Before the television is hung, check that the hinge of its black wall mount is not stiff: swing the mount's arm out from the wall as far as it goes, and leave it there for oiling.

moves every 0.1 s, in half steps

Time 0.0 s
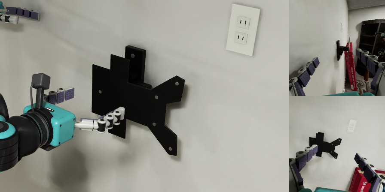C526 R487610467555507583583502444116e397606501 L425609598595507471472484405116e344604508

R499504494500500500495 L501502496
R511504491496496499500 L501500496
R529508485491490499500
R554512483483480496500
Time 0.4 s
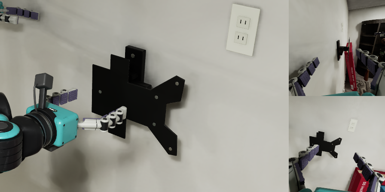C526 R488610467553509584585501447111e397605500 L425610599595507471472484405116e344604508

R575518487477472495500
R589522496471466493500
R590526509469464492500
R586526523467464492500
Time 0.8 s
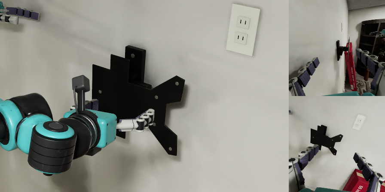C526 R502613466538520590593491463111e404601485 L425609598595507471472484405116e344604508

R578526534467464492500
R571526542465464491500
R565526547467462492500
R562526551468462491500
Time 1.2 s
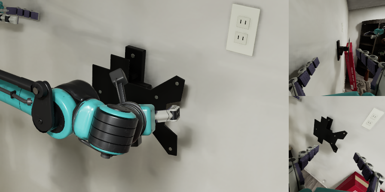C526 R513617474520535591597482485111e412600475 L425610599595507471472484405116e345604508

R559526556468462491500
R557528559468464491500
R552526563467464492500
R550526566467464492500
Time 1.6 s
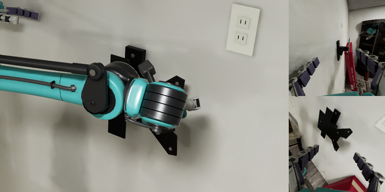C526 R522621484504551586597477509111e421600470 L425609598595507471472484405116e345604508

R546526569467464492500
R545526570468464491500
R544528572468464491500
R540528574468462491500
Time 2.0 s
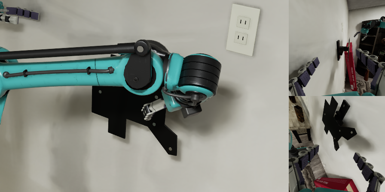C526 R529625496490565575592477532111e432602468 L425610598595507471472484405116e345604508

R536528576468462491500
R530528577468462491500
R524528580468464491500
R514528581468464491500
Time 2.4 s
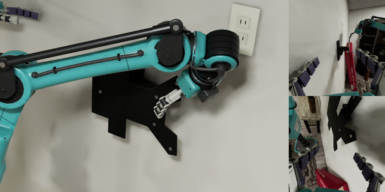C526 R533629509479578559582481554111e442605471 L425610598595507471472484405116e345604508

R502526580467464492491
R487524575467462492500
R473522563467462492482
R464518551469464492500
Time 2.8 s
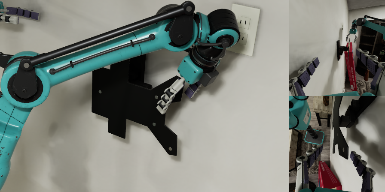C526 R532632520473587541570489570092e448607477 L425610599595507471472484405116e345604508

R462514535469464492500
R467510521474468492500
R476506511479476496500
R486506503488484497500
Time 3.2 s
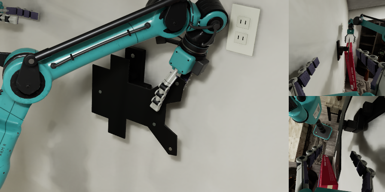C526 R526634526471593521555498583093e448607482 L425610599595507471472484405116e345604507

R494504498
hold
hold
hold
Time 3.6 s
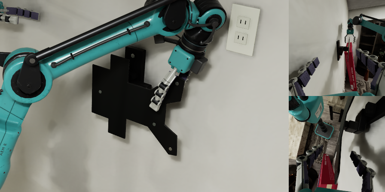C526 R526634526471594519553500585093e447607483 L425609598595507471472484405116e344604507

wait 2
R501502496
hold
R501504491
R499504490
hold
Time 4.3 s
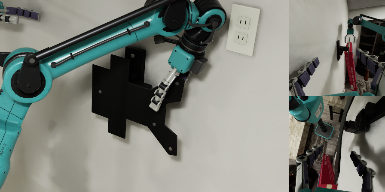C526 R526634526471594519553499585093e447607483 L425610598595507471472484405116e345604508

hold
hold
hold
R502502494500500500460
R502502494500500500460
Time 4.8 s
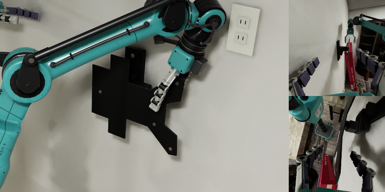C526 R526634525471594519553499585091e447607483 L425610598595507471472484405116e345604508

R502502494500500500460
R501502496500500500460
R499502494500500500460
R499502494500500500460
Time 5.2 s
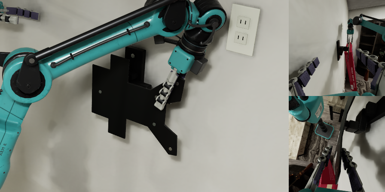C526 R526634525471594519553500585032e447607483 L425609598595507471472484405116e345604508

R499502494500500500467
R500502493
R500502493500498500500
hold
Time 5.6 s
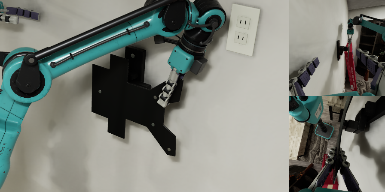C526 R526634526471594519555500584003e447607482 L425610599595507471472484405116e345604507

R497502491500498500500
R488502485499504502500
R475502476496514502500
R455502466495528504500
R437502458494538506500
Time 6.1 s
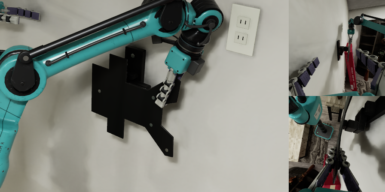C526 R524634525472594520558501581003e443605481 L425610599595507471472483405116e345604507

R423502457495546504500
R419502459495548504500
R416502464495548504500
R414502470497548505500
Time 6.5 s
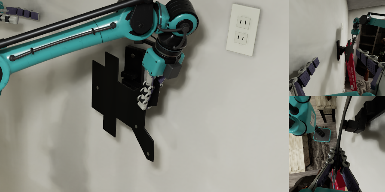C526 R512634520478594527579501561003e425600476 L425610599595507471472484405116e344604507

R412502473497550505500
R411502479497550505500
R410502484497550505500
R410502491497550505500
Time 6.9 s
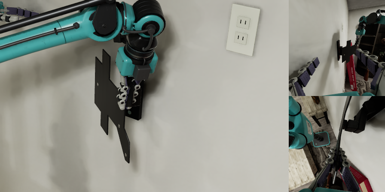C526 R499634518486594532593502536003e407600472 L425610599595507471472483405116e344604507

R410502496497550505500
R411502501498550506500
R412502507499550504500
R417502510499548504500
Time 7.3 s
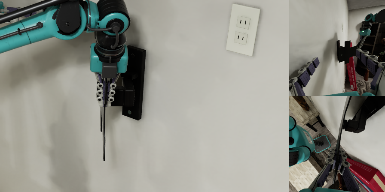C526 R488634520494594534599502512003e390603467 L425610599595507471472483405116e344604507

R423502512499544504500
R436502510501536506500
R450502503501528506500
R463502497501518506500
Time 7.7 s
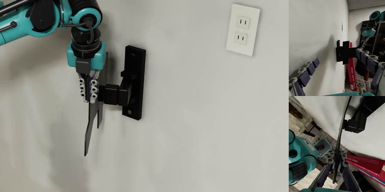C526 R478634525502594534599502488003e381607461 L425610599595507471472483405116e344605507

hold
hold
hold
hold
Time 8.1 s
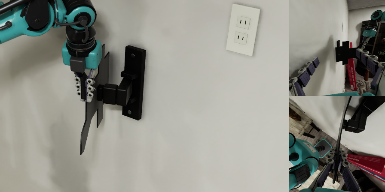C526 R476634526504594534598502483003e380608459 L425610599595507471472483405116e344605507

hold
R487502484501502506500
R483502486501504506500
R479502488501506506500
R478502490501508506500
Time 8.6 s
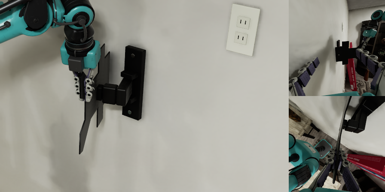C526 R475634527505594534598502481003e379608459 L425610599595507471472483405116e344605507

R477502492501510506500
R475502491501510506500
R474502492501510506500
R470502495501512506500
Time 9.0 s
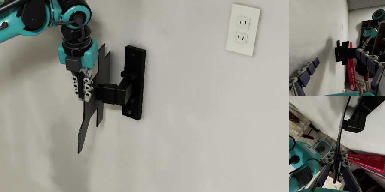C526 R474634527507594534598501478003e379609457 L426610598595507471472483405116e344604507

R493500493500498500500 L490500493
hold
hold
hold
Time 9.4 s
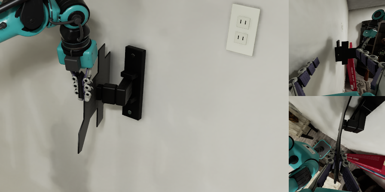C526 R474634527508594534598499478003e379609456 L425610598595507471472484405116e345604507

hold
hold
R493496493501500503540
R493494493501500503540
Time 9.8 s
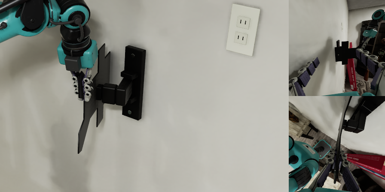C526 R474634527508594534598500479003e379608456 L425610598595507471472484405116e344604508

R493490493501500503540
R497490493501500503540
R503486492501500503540
R507476490500500500540
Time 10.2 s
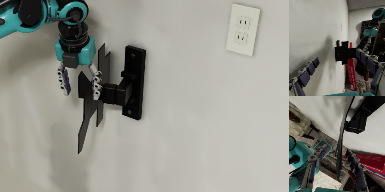C526 R473632527506594534598501479077e380608457 L425610598595507471472484405116e344604508

R504452483500500500540
R498430477500500500522 L499500494
R493412464
R490406453
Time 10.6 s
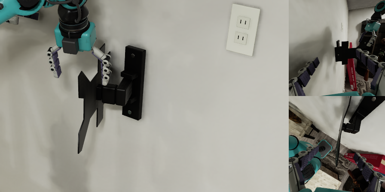C526 R472621524507594534598501479111e382607459 L425610598595507471472484405116e344604508

R490410438
R490420431
R490440431
R492460442
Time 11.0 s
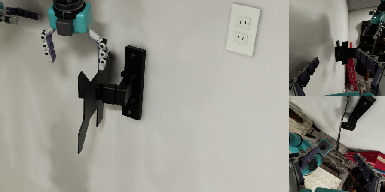C526 R471608516507594534598501479111e385605465 L425610598595507471472484405116e344604508

R494478458
hold
hold
hold
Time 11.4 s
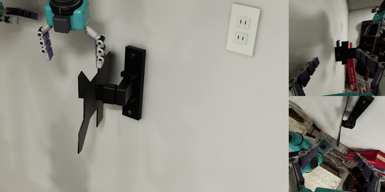C526 R470606512507594534598501479111e385605467 L425610598595507471472484405116e344604508

hold
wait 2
R500502488
hold
hold
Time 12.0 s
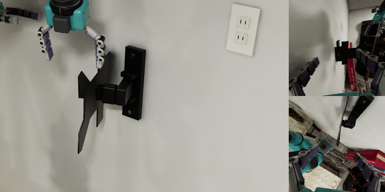C526 R470606512507594534598501479111e385605467 L425610598595507471472484405116e344604508

hold
hold
hold
hold
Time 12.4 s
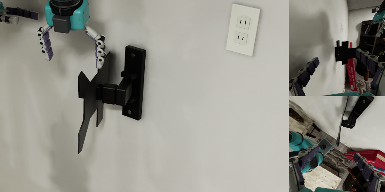C526 R470606512507594534598501479111e385605467 L425610598595507471472484405116e344604508

hold
hold
hold
hold
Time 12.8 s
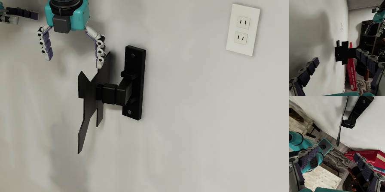C526 R470606512507594534598501479111e385605467 L425610598595507471472484405116e344604508

done
